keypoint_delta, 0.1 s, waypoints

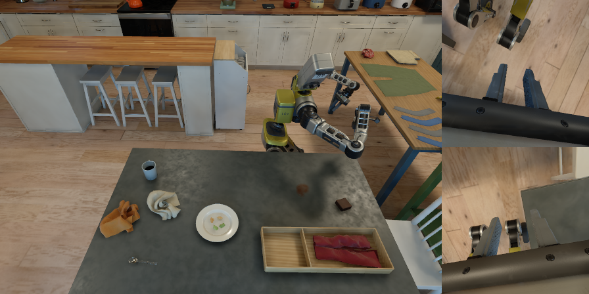R 853 1074 1249, 14 99 -1, -3 -1 -100, 45. L 830 1113 1626, -49 87 -6, -20 -4 98, 26. Base. Camera 1210, -1 68 73, 100 1 0

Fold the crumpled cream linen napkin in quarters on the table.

R500463500 L500463500500500500500500500 B500500500
